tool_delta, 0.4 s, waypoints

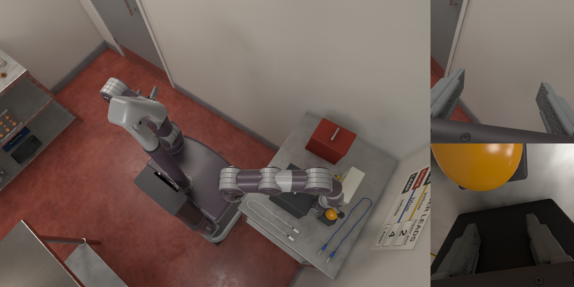R 374 1348 233, -11 99 9, -59 0 -80, 61. L -475 1093 799, 11 25 96, 96 -28 -4, 94. Base. Camera 1451, -9 91 40, 99 10 0

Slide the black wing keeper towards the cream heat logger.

R469501504499497500500 L500496502500500500500 B500500500
